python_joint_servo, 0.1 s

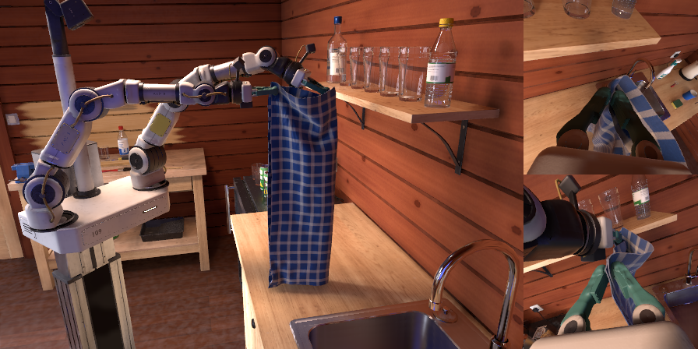R joints -52 26 -12 68 8 -4 1, 542 272 1554, 76 65 0, 65 -75 -6, 2. L joints 5 29 -25 49 26 44 -16, 658 363 1547, 86 20 -48, 23 -97 0, 2. Torso joints 862. Camera 1156 -663 1678, -55 77 -32, 82 57 -3
right.servo_j([-0.909, 0.457, -0.208, 1.181, 0.135, -0.062, 0.013])
right.gripper.move(0.002)
left.servo_j([0.094, 0.506, -0.429, 0.856, 0.460, 0.760, -0.277])
left.gripper.move(0.002)
torso.move(0.862)

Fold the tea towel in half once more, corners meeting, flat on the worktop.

right.servo_j([-0.941, 0.479, -0.186, 1.252, 0.119, -0.154, -0.019])
right.gripper.move(0.000)
left.servo_j([0.112, 0.468, -0.455, 0.988, 0.513, 0.761, -0.371])
left.gripper.move(0.000)
torso.move(0.861)
